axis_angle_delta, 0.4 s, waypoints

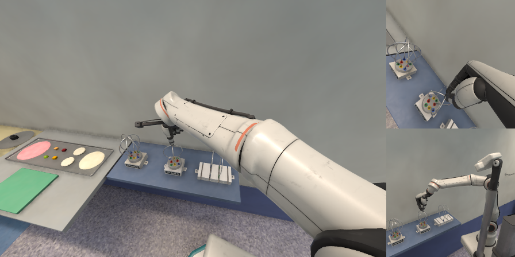R 409 476 230, 0 -1 -100, 83 56 0, 0, tips 21 57 176, 24 75 178, 9 62 96, -14 59 86, -30 57 78. Base. Camera 19 192 691, 71 31 -63, 40 -92 0

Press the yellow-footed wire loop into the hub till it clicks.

position: -0.1 -0.1 -1.3; rotation: -0.90 0.39 0.17 0.3; thumb: 0.3 2.9 -1.2; index: 0.5 -2.8 -1.3; middle: 0.0 0.0 -0.1; ring: 0.0 0.1 -0.2; little: 0.0 0.1 -0.1
base: 0.0 0.0 0.0
